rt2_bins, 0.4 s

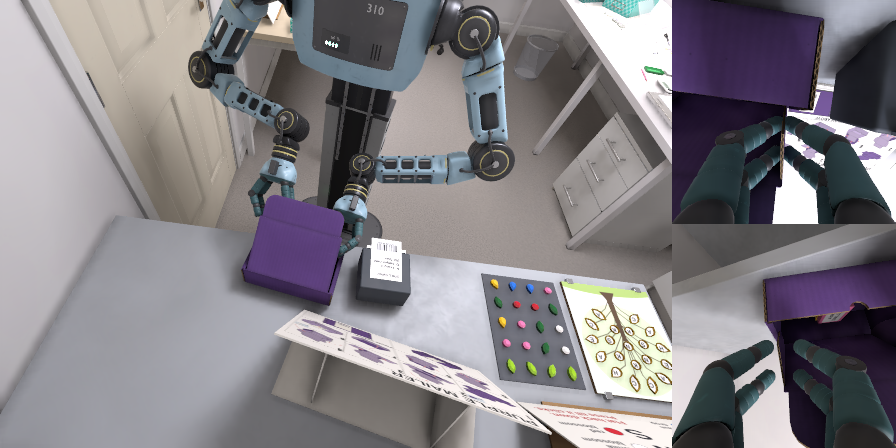R 424 -79 897, 80 6 -60, 0 100 10, 20, tips 18 -18 131, 19 18 131, -19 18 131, -19 -18 131. L 446 110 881, 95 5 -30, -9 99 -12, 0, tips 19 6 130, 19 -6 130, -19 -7 131, -19 5 130. Base. Camera 880 176 1582, -58 -11 -81, -32 94 10

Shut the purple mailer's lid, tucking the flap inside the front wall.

0 114 127 141 95 141 168 187 128 128 128 128 128 128 128 128 128 128 128 128 128 128 128 128 128 128 255 128 128 128 128 128 128 128 128 128 128 128 128 128 128 128
